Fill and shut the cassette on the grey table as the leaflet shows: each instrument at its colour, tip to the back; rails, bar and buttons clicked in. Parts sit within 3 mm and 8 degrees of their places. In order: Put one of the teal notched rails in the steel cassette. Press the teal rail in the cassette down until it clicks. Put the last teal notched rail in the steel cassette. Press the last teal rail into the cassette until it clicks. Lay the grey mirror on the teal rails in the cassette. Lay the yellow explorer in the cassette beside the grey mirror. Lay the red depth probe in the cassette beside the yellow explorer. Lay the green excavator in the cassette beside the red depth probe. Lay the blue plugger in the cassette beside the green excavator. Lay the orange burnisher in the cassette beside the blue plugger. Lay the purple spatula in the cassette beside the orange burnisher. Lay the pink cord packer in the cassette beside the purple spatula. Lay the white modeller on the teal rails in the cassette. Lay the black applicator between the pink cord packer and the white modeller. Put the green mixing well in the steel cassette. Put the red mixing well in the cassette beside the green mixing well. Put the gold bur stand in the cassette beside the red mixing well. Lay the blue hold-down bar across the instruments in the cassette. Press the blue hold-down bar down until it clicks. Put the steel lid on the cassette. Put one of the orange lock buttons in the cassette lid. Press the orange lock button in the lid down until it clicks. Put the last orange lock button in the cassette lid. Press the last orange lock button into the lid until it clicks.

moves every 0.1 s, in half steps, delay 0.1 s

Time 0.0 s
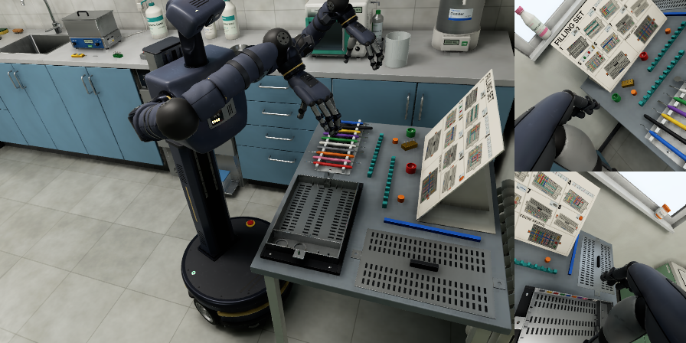C538 R524633471500600500573500432096t515488623i521606624m504606625r487607622l472604602e443602440 L576645580500600500427500569096t515512623i521394624m504394625r487393622l472396602e531650650

hold
B498500506
B493500521
B487500539
R499496508 L497498510 B483499552
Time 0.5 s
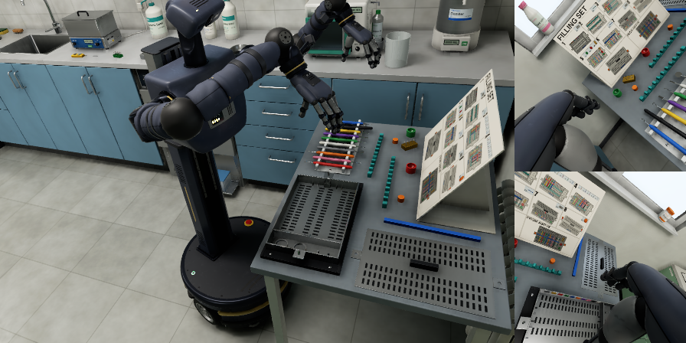C538 R527633476500600500576500435096t515488623i521606624m504606625r487607622l472604602e445602441 L573646587500600500425500566096t515512623i521394624m504394625r487393622l472396602e528650653

R499496510 B482499555
B484499549
B489500534
L501500492 B495500515
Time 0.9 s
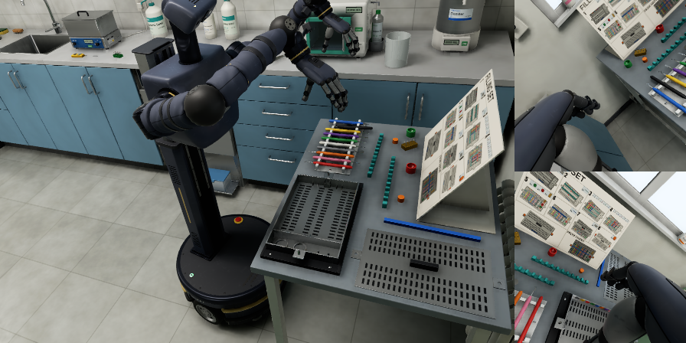C538 R532632498500600500585500447096t515488623i521606624m504606625r487607622l472604602e458602450 L561645616500600499415500553096t515512623i521394624m504394625r487393622l472396602e506650672

R501502490 L503500490
R501502492
hold
hold
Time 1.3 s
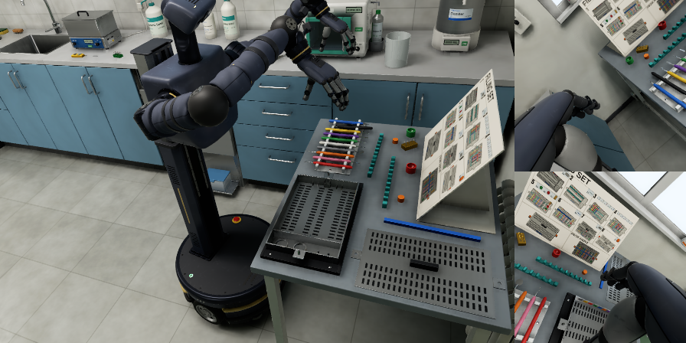C538 R533633498500600500586500448096t515488623i521606624m504606625r487607622l472604602e459602451 L560645616500600500415500552096t515512623i521394624m504394625r487393622l472396602e502650675

hold
hold
hold
hold
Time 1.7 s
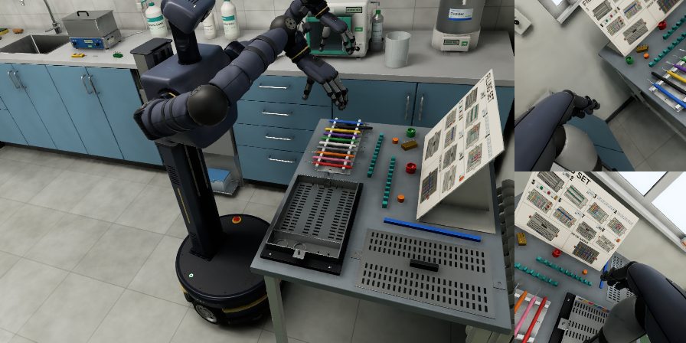C538 R532633499500600500586500448096t515488623i521606624m504606625r487607622l472604602e459602451 L560645616500600500415500552096t515512623i521394624m504394625r487393622l472396602e502650675

Li498500500m500512501r500507501l500501500
Li496500500m500543488r500533498l502518507
Li495500500m501559464r502562474l505549500
Li496500500m502546454r502556453l507563475
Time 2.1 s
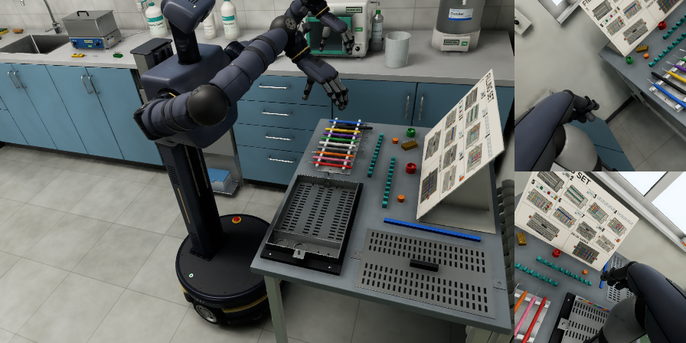C538 R532633499500600500586500448096t515488623i521606624m504606625r487607622l472604602e459602451 L560645616500600500415500552082t515512623i518394624m504435614r487428619l473415609e502650675

Lm502522464r503533451l505546453
Lm501505484r502508471l503518460
Lm501502493l500501479
Lm500500495l501500496
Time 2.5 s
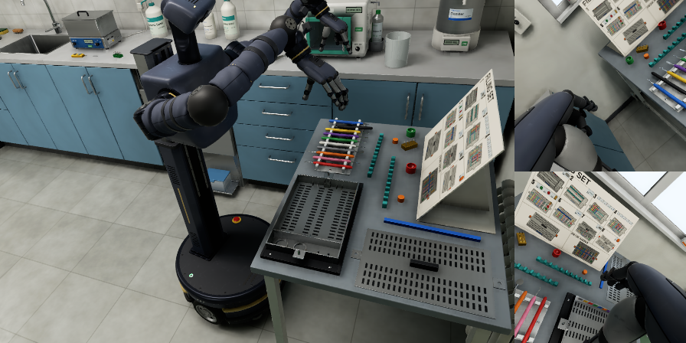C538 R532633499500600500586500448096t515488623i521606624m504606625r487607622l472604602e459602451 L560645616500600500415500552072t515512623i515395624m506456578r490460571l478461563e502650675

R497500495 Lr500499496l501500496
R492502489
R481504477 Ll500499498
R469506463
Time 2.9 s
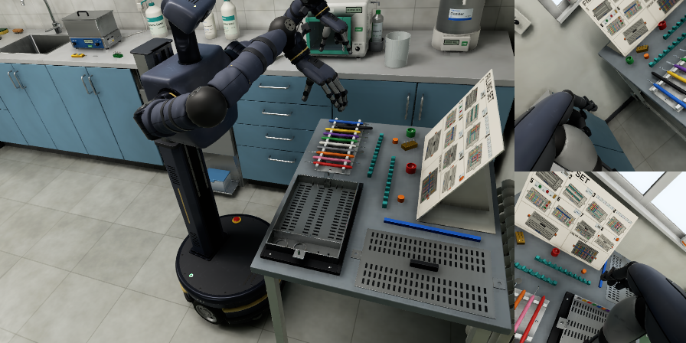C538 R531633497500600500586500448096t515488623i521606624m504606625r487607622l472604602e458602450 L560645616500600500415500552072t515512623i515395624m506456574r490460567l479461560e502650675

R457510445
R445514431
R438516424
R437520420
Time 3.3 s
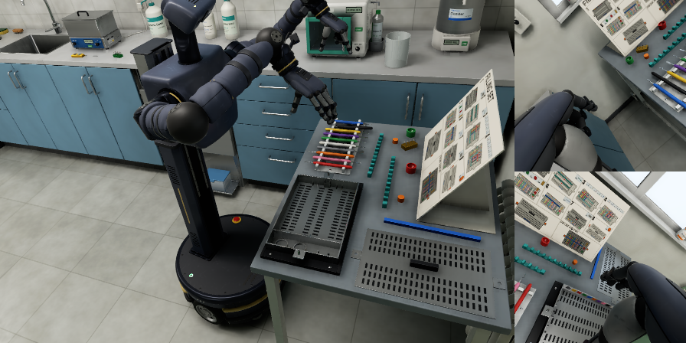C538 R521636484500600500586500448096t515488623i521606624m504606625r487607622l472604602e448606441 L560645616500600500415500552072t515512623i515395624m506456574r490459567l479461560e502650675

R439522420
R439520422
R439522422
R437524422
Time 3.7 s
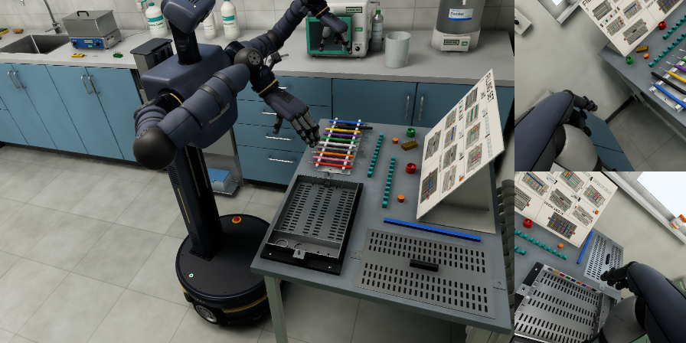C538 R507640467500600500586500448096t515488623i521606624m504606625r487607622l472604602e429613430 L560645616500600500415500552072t515512623i515395624m506456574r490459567l479461560e502650675

R437524420
R439522420
R439522422
R437522422
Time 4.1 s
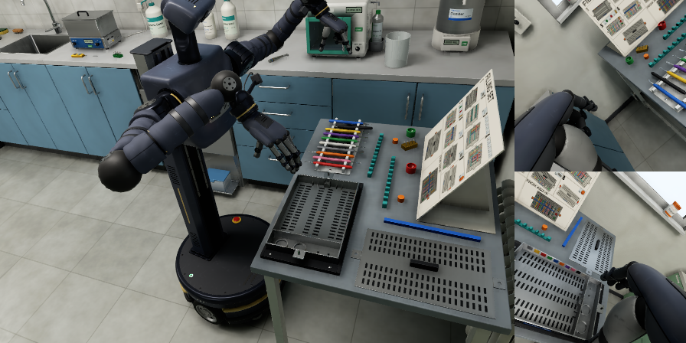C538 R492646447500600500586500448096t515488623i521606624m504606625r487607622l472604602e402624424 L560645616500600500415500552072t515512623i515395624m506456574r490459567l479461560e502650675

R437522422
R437520422
R440518425
R447516432
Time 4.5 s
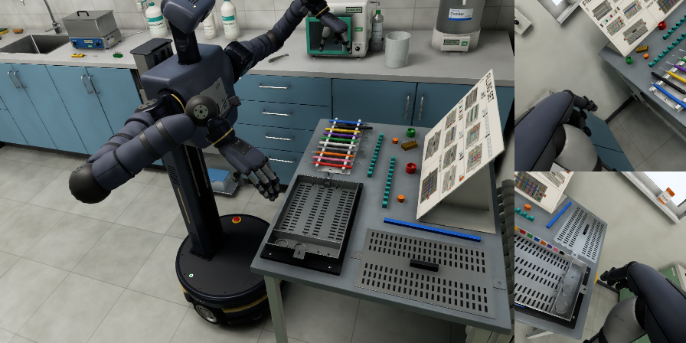C538 R478651430500600500586500448096t515488623i521606624m504606625r487607622l472604602e382631427 L560645616500600500415500552072t515512623i515395624m506456574r490459567l479461560e502650675

R454512441
R462508452
R473506466
R483504479
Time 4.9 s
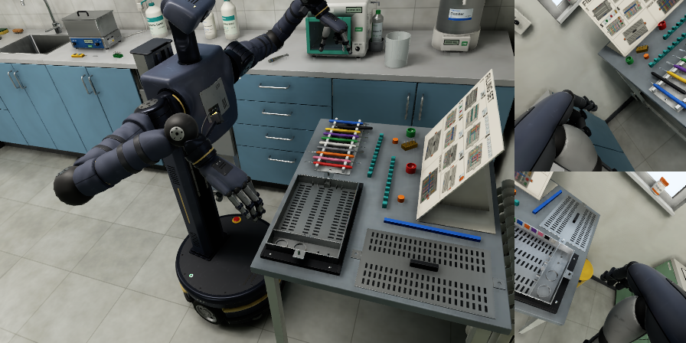C538 R469653419500600500586500448096t515488623i521606624m504606625r487607622l472604602e373633431 L560645616500600500415500552072t515512623i515395624m506456574r490459567l479461560e502650675

R492502487
hold
hold
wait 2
L500502500
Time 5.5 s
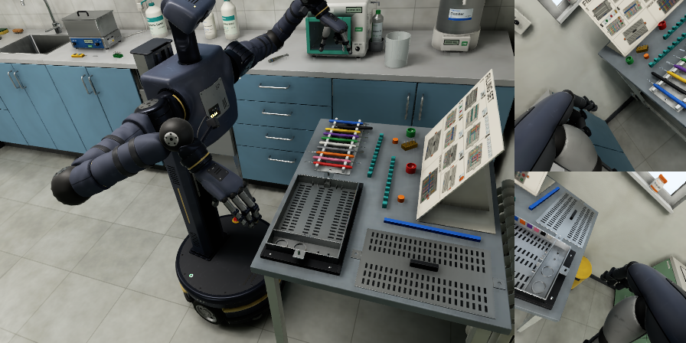C538 R468653418500600500586500448096t515488623i521606624m504606625r487607622l472604602e372634431 L560645616500600500415500552072t515512623i515395624m506456574r490459567l479461560e502650675

L502504500498498502500
L504506499
L506510499495496503500e503510496
R498500500 L508514499493494505500e503516496
